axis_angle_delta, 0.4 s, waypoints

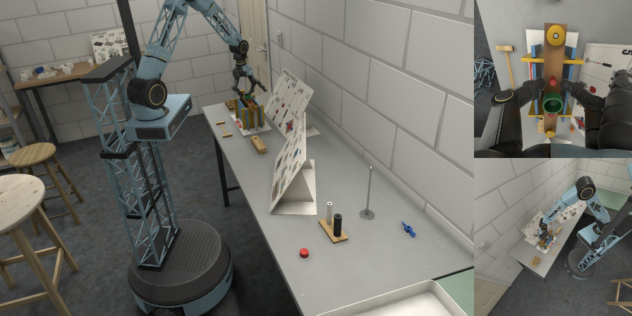R 379 568 187, 2 5 -100, 89 45 4, 27, tips 0 -26 175, 30 116 165, 0 24 178, -30 113 166. Base. Camera 855 -1483 1034, -23 82 -52, 97 21 -11

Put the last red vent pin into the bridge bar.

position: 0.0 0.1 7.0; rotation: -0.84 0.55 -0.01 1.3; gripper: 2.5; thumb: 0.0 0.0 0.0; index: 0.0 0.9 -0.8; middle: 0.0 0.0 0.0; ring: 0.0 1.2 -0.9
base: 0.0 0.0 0.0
